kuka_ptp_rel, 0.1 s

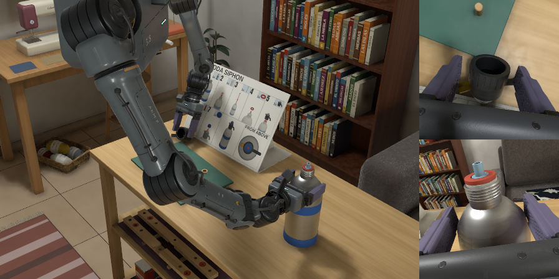R joints 27 16 -85 58 23 26 -136, 481 79 982, 52 85 -7, 85 -52 0, 91. L joints -11 66 -61 56 -34 26 128, 9 563 828, -20 -36 -91, -84 54 -3, 72. Torso joints 677. Base. Camera 438 -1180 1847, -16 85 -51, 98 18 0

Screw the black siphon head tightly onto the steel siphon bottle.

R: GRIP(80.9)
L: PTP_REL {A1 -0.12, A2 -0.09, A3 0.02, A4 -0.04, A5 0.11, A6 -0.03, A7 -0.01}
